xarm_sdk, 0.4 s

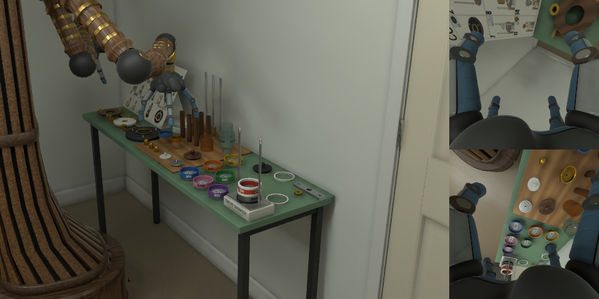R 471 -208 214, 1 0 -100, 97 -26 1, 194, tips 0 -106 179, 146 0 157, 0 107 179, -146 0 157. L 396 581 246, 39 42 -82, -23 -82 -53, 195, tips 0 110 179, 110 0 179, 0 -110 179, -110 0 179. Base. Camera -199 -2291 951, 37 85 -37, 92 -40 0
right.set_servo_cartesian([470.6, -208.0, 213.7, 179.5, 0.0, 74.9])
right.set_gripper_position(843)
right.move_thumb(0.0, -106.0, 179.1)
right.move_index(146.1, 0.0, 157.5)
right.move_middle(0.0, 107.4, 179.2)
right.move_ring(-146.1, 0.0, 157.5)
left.set_servo_cartesian([395.7, 581.4, 245.8, -147.2, -12.7, -23.7])
left.set_gripper_position(850)
left.move_thumb(0.0, 109.7, 178.8)
left.move_index(109.8, 0.0, 178.8)
left.move_middle(0.0, -109.8, 178.8)
left.move_ring(-109.8, 0.0, 178.8)
base.move(0.0, 0.0, 0.0)

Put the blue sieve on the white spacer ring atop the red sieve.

right.set_servo_cartesian([472.6, -226.2, 195.6, 179.7, -0.1, 67.7])
right.set_gripper_position(704)
right.move_thumb(0.0, -92.3, 179.1)
right.move_index(145.4, 0.0, 157.5)
right.move_middle(0.0, 87.8, 179.3)
right.move_ring(-146.4, 0.0, 157.7)
left.set_servo_cartesian([395.4, 581.3, 246.0, -147.1, -12.7, -23.8])
